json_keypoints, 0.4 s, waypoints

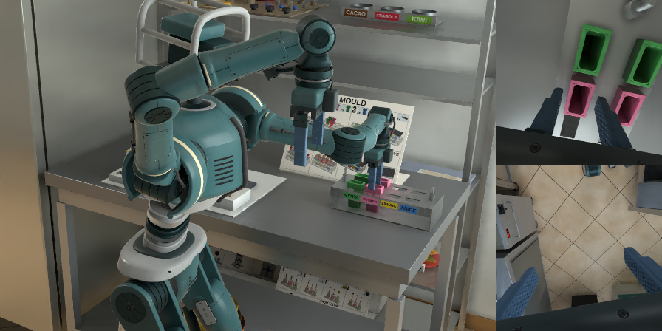R 387 -294 492, 0 0 -100, 0 100 0, 110. L 395 531 104, 1 0 -100, 17 99 0, 42. Base. Camera 680 -1477 930, -30 88 -36, 94 33 2
{"right": {"points": [387.2, -294.2, 612.0, 387.1, -359.1, 491.9, 387.1, -229.1, 492.1]}, "left": {"points": [394.0, 530.9, 223.9, 400.0, 561.2, 103.8, 389.5, 500.0, 103.9]}, "base": [0.0, 0.0, 0.000]}

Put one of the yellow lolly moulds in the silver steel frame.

{"right": {"points": [386.8, -294.2, 612.0, 386.8, -359.1, 491.9, 386.7, -229.1, 492.1]}, "left": {"points": [326.8, 530.9, 266.1, 333.2, 563.7, 146.1, 321.9, 497.6, 146.1]}, "base": [-0.1, -0.1, 0.000]}
